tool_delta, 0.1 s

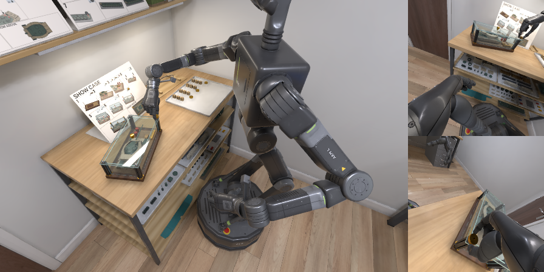R -250 674 843, -2 100 -3, -12 -4 -99, 16, tips 15 25 124, 16 67 125, 7 45 65, -10 41 58, -22 41 53. L 90 750 438, 14 66 74, 98 -21 1, 96, tips 15 12 123, 21 -106 124, 4 -106 125, -13 -107 122, -28 -104 102. Base. Camera 804, 0 70 71, 100 -1 0

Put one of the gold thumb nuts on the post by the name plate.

R500500500500500500497t487504500i513496500m500500501r500500502l501499501 L500500500 B500500500
